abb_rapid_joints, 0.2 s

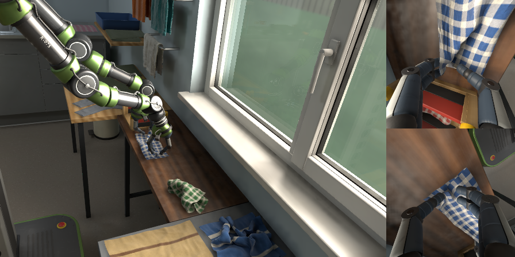R joints -17 27 41 -31 -50 -116, 604 -91 33, -12 7 -99, -85 51 14, 22, tips 0 -21 145, 12 19 147, -12 19 146. L joints -13 34 30 4 -84 11, 613 103 33, 34 0 -94, -94 1 -34, 23, tips 0 20 145, 12 -19 147, -12 -19 147. Torso joints 779. Base. Camera 183 -1211 822, 41 77 -48, 90 -42 10
T_ROB_R: MoveAbsJ [-17.0,27.4,41.2,-30.6,-50.1,-116.2], vmax, fine, tool0;
T_ROB_R: g_MoveTo 22.5;
T_ROB_R: Set_thumb [0.0,-20.7,145.4];
T_ROB_R: Set_index [11.5,18.7,146.7];
T_ROB_R: Set_middle [-11.5,19.1,146.5];
T_ROB_L: MoveAbsJ [-12.8,34.3,29.8,4.2,-83.8,11.1], vmax, fine, tool0;
T_ROB_L: g_MoveTo 22.6;
T_ROB_L: Set_thumb [0.0,20.5,145.5];
T_ROB_L: Set_index [11.5,-19.2,146.8];
T_ROB_L: Set_middle [-11.5,-19.3,146.5];
Set_torso [778.9];
Set_base [0.0,0.0,0.0];

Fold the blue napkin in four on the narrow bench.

T_ROB_R: MoveAbsJ [-17.4,27.5,40.9,-32.8,-49.3,-114.5], vmax, fine, tool0;
T_ROB_R: g_MoveTo 22.4;
T_ROB_R: Set_thumb [0.0,-20.4,145.3];
T_ROB_R: Set_index [11.5,18.1,146.8];
T_ROB_R: Set_middle [-11.5,19.0,146.5];
T_ROB_L: MoveAbsJ [-12.8,32.9,32.4,3.7,-83.3,11.4], vmax, fine, tool0;
T_ROB_L: g_MoveTo 22.4;
T_ROB_L: Set_thumb [0.0,20.7,145.5];
T_ROB_L: Set_index [11.5,-19.4,146.7];
T_ROB_L: Set_middle [-11.5,-19.3,146.4];
Set_base [-0.1,0.1,0.0];
